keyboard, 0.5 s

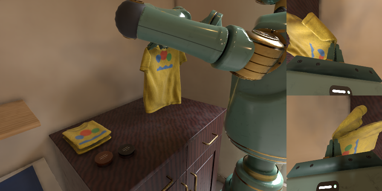R 217 55 1018, -67 49 55, 38 87 -32, 3. L 34 56 845, -52 50 69, -32 -87 39, 4. Base. Camera 487, -2 35 94, 100 6 0

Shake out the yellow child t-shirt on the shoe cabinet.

R> d1 r52 w1 i5 q1 j6 z2 L> a1 r53 s1 i6 e1 j5 z2
